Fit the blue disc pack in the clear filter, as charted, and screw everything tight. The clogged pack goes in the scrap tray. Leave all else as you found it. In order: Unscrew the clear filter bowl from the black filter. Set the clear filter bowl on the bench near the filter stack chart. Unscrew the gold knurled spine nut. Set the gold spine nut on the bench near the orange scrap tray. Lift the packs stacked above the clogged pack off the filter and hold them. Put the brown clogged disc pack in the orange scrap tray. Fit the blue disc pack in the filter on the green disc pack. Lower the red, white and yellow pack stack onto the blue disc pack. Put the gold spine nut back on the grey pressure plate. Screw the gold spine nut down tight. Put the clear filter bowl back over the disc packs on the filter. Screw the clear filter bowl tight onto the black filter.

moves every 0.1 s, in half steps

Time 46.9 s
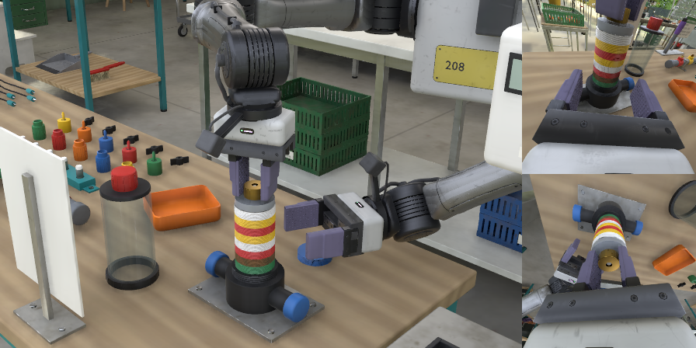C525 R502605460500600500404500528029e489562540 L516623465406500467467500594074e621575457

R500500500500454500500
R500500500500484500500
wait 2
R500500500500500500510
R500500500500500500507
hold
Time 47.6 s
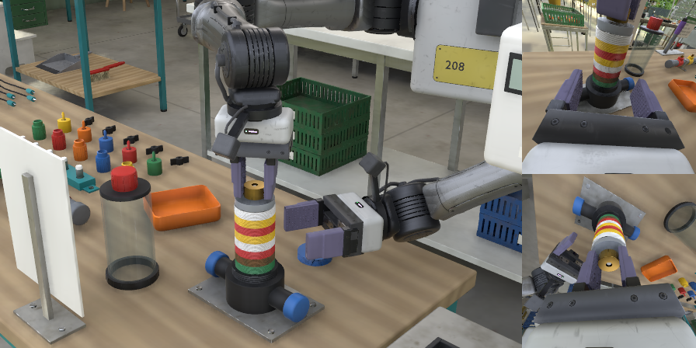C525 R502605460500600500401500515029e489562540 L516623465406500467467500594074e621575457

hold
hold
hold
R500500500500518500500
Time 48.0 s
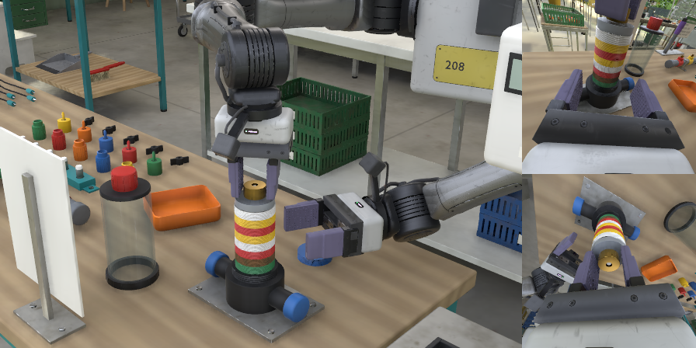C525 R502605460500600500401500515036e489562540 L516623465406500467467500594074e621575457

R500500500500548500500
R500500500500576500500
R500500500500596500500e500492502
R500500500500606500500
